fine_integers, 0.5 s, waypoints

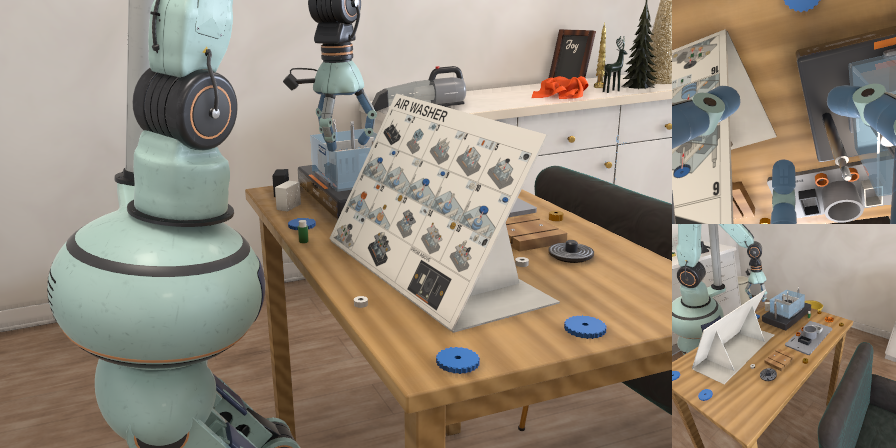R 276 182 180, 0 0 -100, 68 73 0, 65, tips 0 -41 146, 35 20 146, -35 20 147. Base. Camera -146 -1126 496, 28 90 -34, 95 -31 -4
27616,18210,17966,11441,29220,38,6505,0,-4070,14646,3508,2003,14637,-3512,2012,14664,0,0,0

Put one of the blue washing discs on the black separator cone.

19717,22452,4511,18887,25072,74,6529,0,-4056,14649,3539,2014,14640,-3544,2019,14667,-2,-8,0
